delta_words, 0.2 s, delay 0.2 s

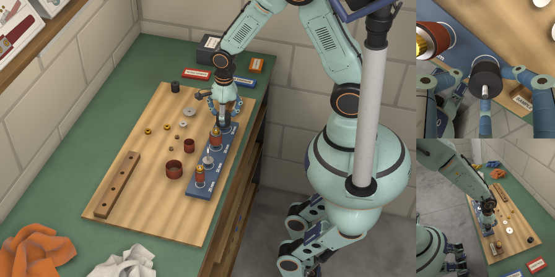R 52 1182 1348, 1 100 0, 12 0 99, 53, tips 0 -35 146, 30 17 146, -30 17 146. Base. Camera 1268, 0 69 72, 100 0 0

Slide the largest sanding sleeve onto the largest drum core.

R up 1 open 12t500494500i506503500m494503500 B500500500
